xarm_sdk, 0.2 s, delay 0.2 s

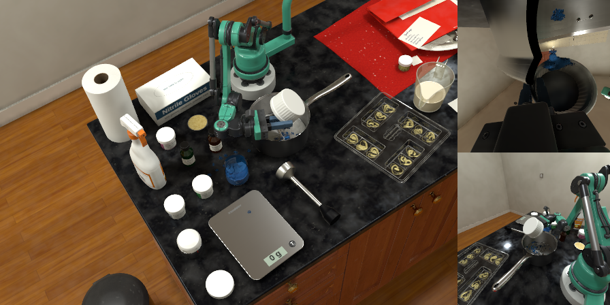R 287 -65 149, 42 90 -5, -91 42 0, 9. Camera 1038 -574 1314, -53 23 -82, 52 85 -10
arm.set_servo_cartesian([286.5, -65.2, 148.8, 179.2, 86.9, -115.8])
arm.set_gripper_position(98)

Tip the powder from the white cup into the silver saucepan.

arm.set_servo_cartesian([286.7, -65.3, 150.4, 0.6, 88.1, 65.6])
arm.set_gripper_position(3)
